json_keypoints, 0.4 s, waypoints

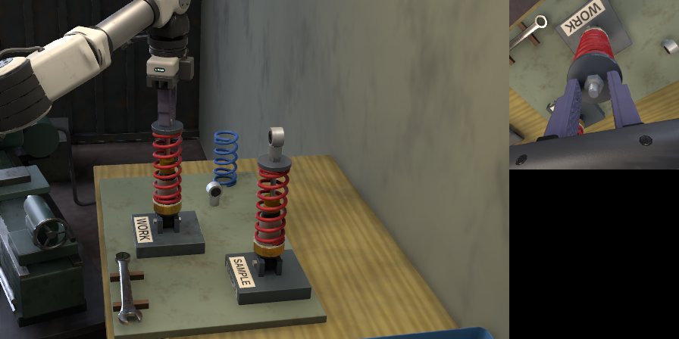R 676 22 277, 0 0 -100, 22 98 0, 28. Base. Camera 709 -1298 798, 9 90 -43, 100 -8 5
{"arm": {"points": [676.2, 22.7, 396.6, 670.9, -1.2, 276.7, 681.3, 45.8, 276.5]}, "base": [0.0, 0.0, 0.000]}

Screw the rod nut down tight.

{"arm": {"points": [675.7, 22.7, 396.3, 680.4, -1.4, 276.4, 671.5, 46.0, 276.2]}, "base": [0.0, 0.1, 0.000]}
